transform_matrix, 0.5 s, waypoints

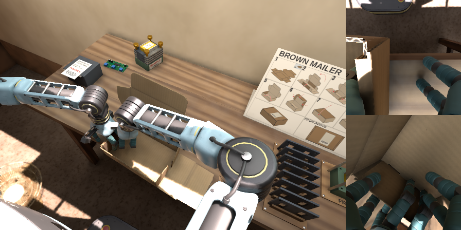R 432 75 901, 13 33 -93, -78 -54 -30, 62, tips 18 -39 131, 19 39 131, -19 38 131, -19 -44 131. L 400 137 858, -4 0 -100, 3 100 0, 57, tips 20 35 130, 19 -39 133, -19 -40 132, -19 28 131. Base. Camera 172 -205 1512, 55 22 -81, 43 -90 5
right matrix: 0.606 -0.784 0.132 0.432 -0.773 -0.541 0.330 0.075 -0.187 -0.302 -0.935 0.901; gripper: 0.062; thumb: 0.018 -0.039 0.131; index: 0.019 0.039 0.131; middle: -0.019 0.038 0.131; ring: -0.019 -0.044 0.131
left matrix: -0.999 0.027 -0.035 0.400 0.027 1.000 -0.002 0.137 0.035 -0.003 -0.999 0.858; gripper: 0.057; thumb: 0.020 0.035 0.130; index: 0.019 -0.039 0.133; middle: -0.019 -0.040 0.132; ring: -0.019 0.028 0.131
base: 0.000 0.000 0.000

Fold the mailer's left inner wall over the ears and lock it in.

right matrix: 0.580 -0.814 0.040 0.432 -0.786 -0.546 0.291 0.068 -0.215 -0.200 -0.956 0.922; index: 0.019 0.039 0.130; ring: -0.019 -0.019 0.128
left matrix: -0.999 0.020 -0.039 0.401 0.020 1.000 0.009 0.139 0.039 0.008 -0.999 0.854; gripper: 0.058; index: 0.019 -0.040 0.133; middle: -0.019 -0.035 0.133
